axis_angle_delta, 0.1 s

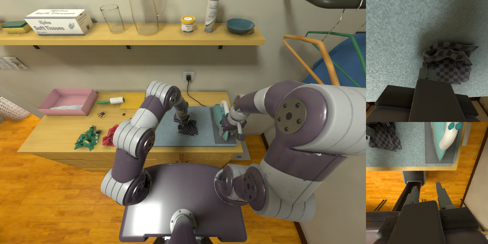R 301 -221 1123, 0 0 -100, 18 -98 0, 46. L 458 9 927, 1 1 -100, -29 -96 -1, 3. Base. Head 0 57. Camera 11 0 1678, 54 0 -84, 0 -100 0

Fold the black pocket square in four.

right position: 0.0 0.0 0.0
left position: -0.1 -0.2 -0.3; rotation: -0.46 0.88 -0.08 0.4; gripper: 0.4
base: 0.0 0.0 0.0
